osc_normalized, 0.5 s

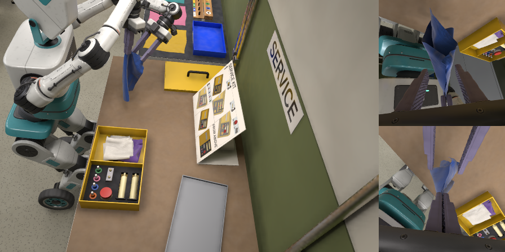R 381 39 301, -10 -10 -99, 67 -74 0, 2. L 426 80 250, -59 -53 -61, 67 -74 0, 56. Base. Camera 494 -1046 1131, 13 63 -77, 99 -4 13

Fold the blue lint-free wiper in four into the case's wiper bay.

[0.000, 0.000, 0.000, 0.000, 0.000, 0.000, 1.00, -0.058, -0.056, -0.028, 0.105, -0.120, -0.001, 0.12, 0.000, 0.000, 0.000]
